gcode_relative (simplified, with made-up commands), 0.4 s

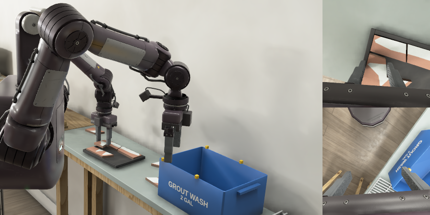R 449 -104 271, 0 0 -100, 31 95 0, 110. L 242 562 47, 0 -1 -100, 77 -63 0, 46. Base. Camera 290 -1174 695, 11 96 -27, 99 -10 5

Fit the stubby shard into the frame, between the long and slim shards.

T2 G91 G1 X0.3 Y-0.9 Z-8.5 A0.0 B0.0 C0.0 S36.4
